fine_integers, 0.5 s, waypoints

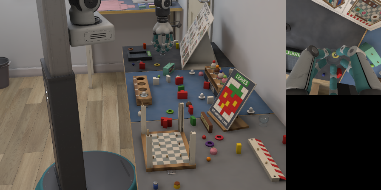R 491 124 91, 0 0 -100, -80 -60 0, 34, tips 0 -24 147, 24 -8 147, 15 21 147, -15 21 147, -24 -8 146. Base. Camera -279 -1761 756, 29 86 -42, 94 -34 -3
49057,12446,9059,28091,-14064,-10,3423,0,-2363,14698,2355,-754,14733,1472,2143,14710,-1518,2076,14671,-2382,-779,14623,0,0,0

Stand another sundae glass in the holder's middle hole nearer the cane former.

35682,16782,10158,29535,-10679,-78,1940,0,-1563,14398,1254,-354,14233,871,1142,14210,-819,1176,14271,-1582,-378,14223,-2,0,0
